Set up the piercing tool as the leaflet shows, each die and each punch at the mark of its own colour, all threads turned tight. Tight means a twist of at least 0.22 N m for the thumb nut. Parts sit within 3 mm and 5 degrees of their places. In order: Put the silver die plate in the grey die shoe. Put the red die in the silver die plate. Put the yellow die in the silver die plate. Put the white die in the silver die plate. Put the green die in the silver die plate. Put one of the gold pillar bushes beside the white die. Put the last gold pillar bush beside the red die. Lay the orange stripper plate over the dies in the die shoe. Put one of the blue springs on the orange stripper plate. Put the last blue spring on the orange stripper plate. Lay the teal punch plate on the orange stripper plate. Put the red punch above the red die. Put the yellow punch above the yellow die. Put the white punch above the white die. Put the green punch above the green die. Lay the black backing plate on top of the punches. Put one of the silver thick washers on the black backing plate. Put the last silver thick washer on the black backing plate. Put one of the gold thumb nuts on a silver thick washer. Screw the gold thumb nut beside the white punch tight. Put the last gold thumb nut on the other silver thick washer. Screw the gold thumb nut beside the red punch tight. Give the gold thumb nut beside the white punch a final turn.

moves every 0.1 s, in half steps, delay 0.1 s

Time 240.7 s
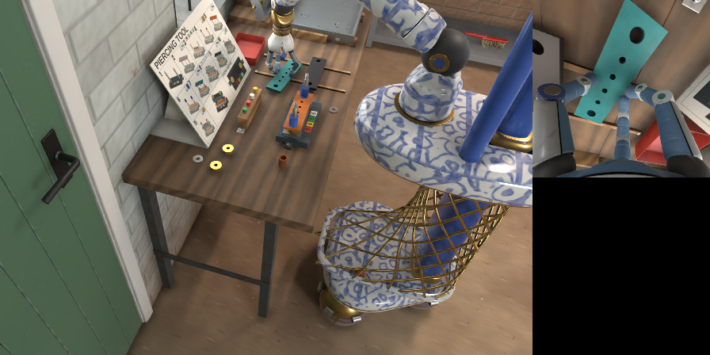C549 R530745584503600498411503546031t500454646i509509645m492509644e555627530

R500488500
R500488500
R502488499
R502488499
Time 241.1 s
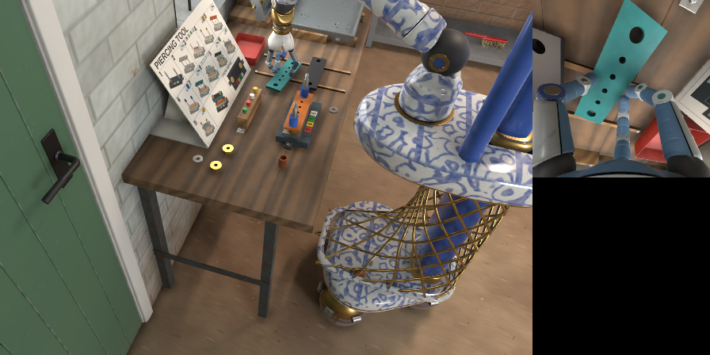C549 R530744584502600499411502546031t500454646i509509645m492509644e556626530

R500484500
hold
hold
hold
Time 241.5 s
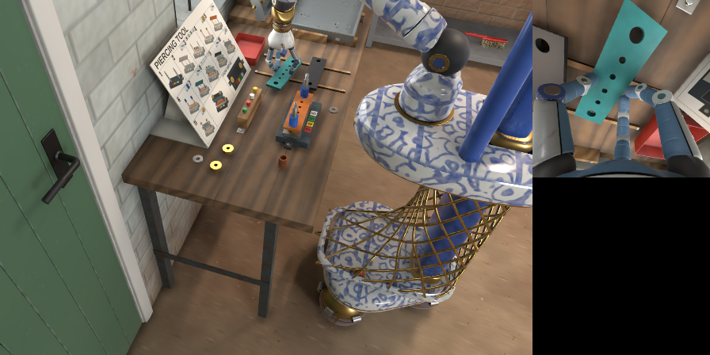C549 R530742584502600499411502546031t500454646i509509645m492509644e556625529

hold
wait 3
R502480499
R502464499
R501450497499498498500
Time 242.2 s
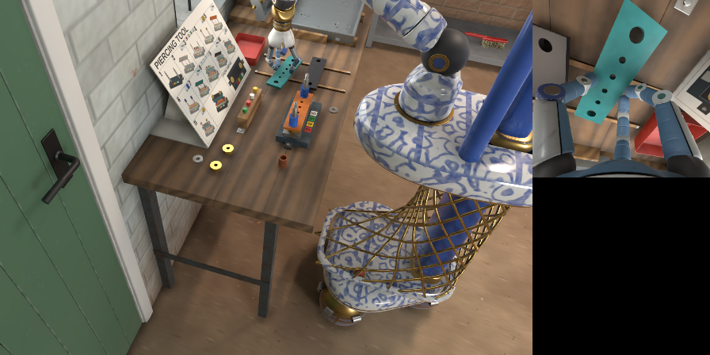C549 R530740584502600499411502546031t500454646i509509645m492509644e556624529

R501442493
R504438483499496498500e508460473
R505438476e508458468
R504442468499496498500e512456467
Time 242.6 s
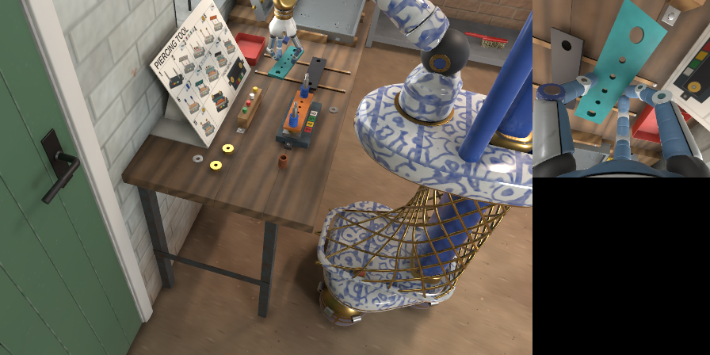C549 R530728581502600499410503544031t500454646i509509645m492509644e558617525

R505448461500494500500e513456464
R506454452
R506460448497496499500
R507466445497496497500
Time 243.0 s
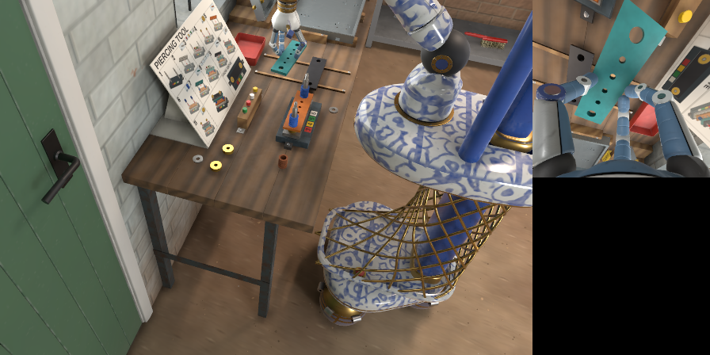C549 R531718572502600499409502541031t500454646i509509645m492509644e562606517

R508470442499496498500
R508472440499496498500
R508472440497496499500
R506472441497496499500
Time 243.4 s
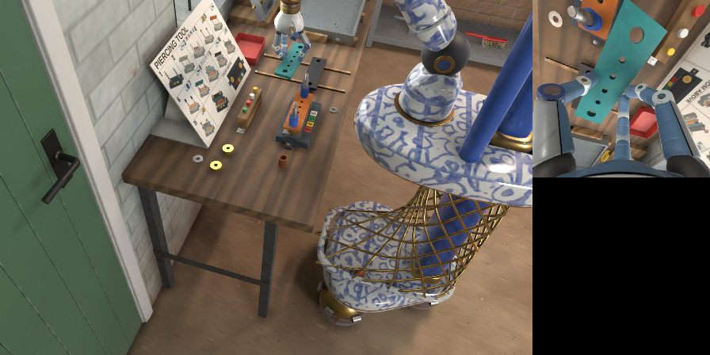C549 R533712559502600499408502538031t500454646i509509645m492509644e566598508

R508472440499496498500
R508472440499496498500
R508472442497496499500
R508472442497496499500
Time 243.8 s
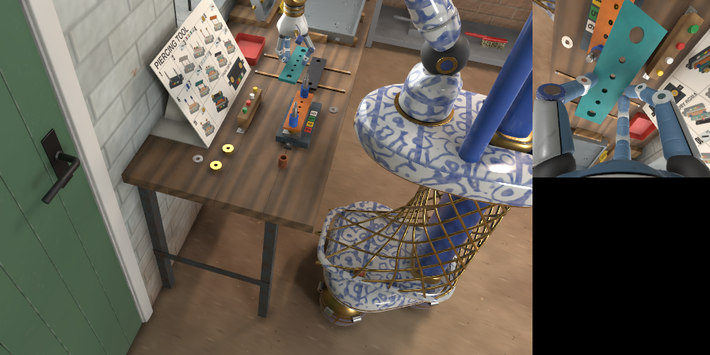C549 R534707546502600498407502536031t500454646i509509645m492509644e571591500

R508472442499496498500
R508474440499496498500
R506476443497494499500
R505492446
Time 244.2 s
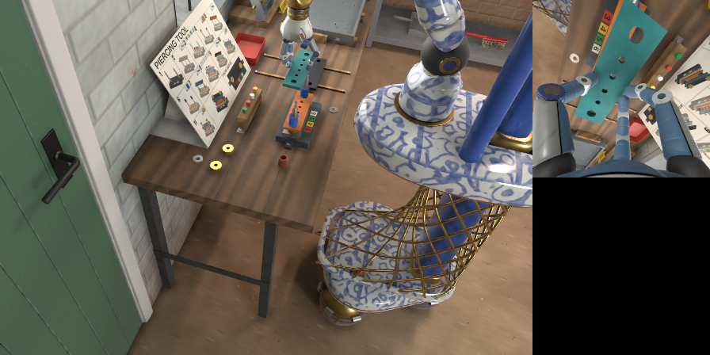C549 R536702533502600498405502533031t500454646i509509645m492509644e579585493

R507510449499496498500e503496477
R504522468499496498500
R501524487
R501514497
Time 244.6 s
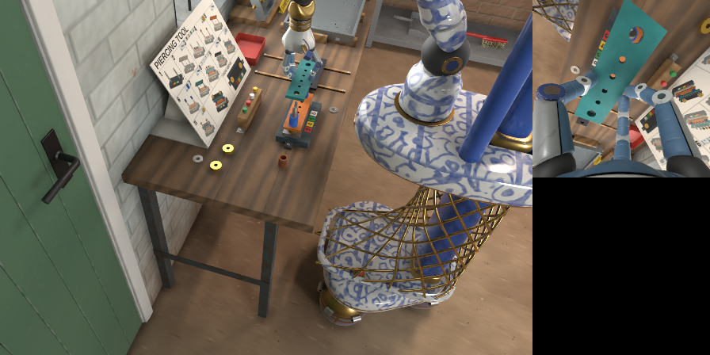C549 R536705524502600498405503530031t500454646i509509645m492509644e580584489

hold
hold
hold
hold
R500496500
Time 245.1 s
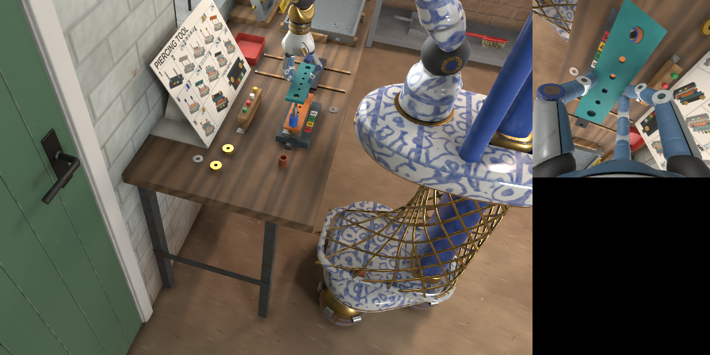C549 R537707524502600497405503530031t500454646i509509645m492509644e579585489

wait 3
R503506501
R504516500
R502518499
R502516499
